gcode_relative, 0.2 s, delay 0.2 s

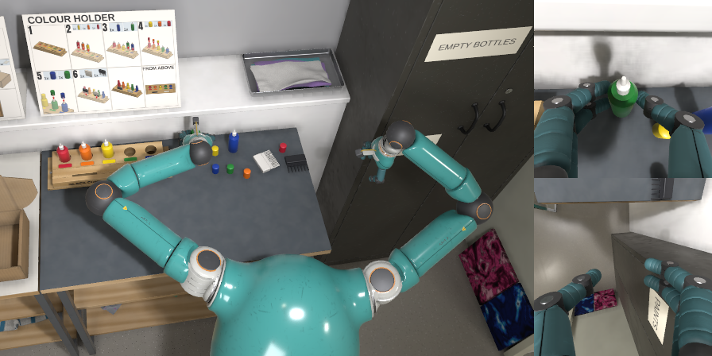R 451 -220 222, 25 6 -97, 94 22 25, 53, tips 0 -36 145, 12 34 147, -12 34 147. L 631 303 61, 75 12 -65, 16 -99 0, 28, tips 0 23 145, 12 -22 146, -12 -22 146. Base. Camera -494 199 1526, 56 -8 -83, 3 -99 11

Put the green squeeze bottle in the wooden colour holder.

T1 G91 G1 X0.0 Y0.0 Z0.0 A0.0 B0.0 C0.0 S53.3
T2 G91 G1 X-1.6 Y0.1 Z9.6 A0.0 B0.0 C0.0 S12.5
